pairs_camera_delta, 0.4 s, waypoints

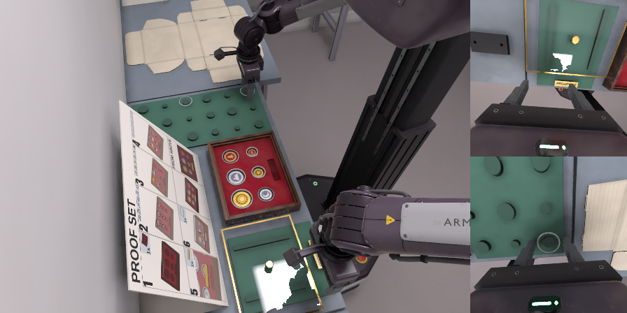R 40 -222 1137, 1 58 81, -23 -79 57, 58. L 181 231 723, 1 58 81, -23 -79 57, 81. Base. Camera 822, -1 -58 -81

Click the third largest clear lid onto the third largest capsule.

R: position x=+0 y=+0 z=+0 rotation rx=-0.3 ry=-0.2 rz=+0.1 grip=-17 | L: position x=+0 y=+0 z=+0 rotation rx=+0.0 ry=+0.0 rz=+0.0 | base forward=+0 left=+0 turn_left=+0.0
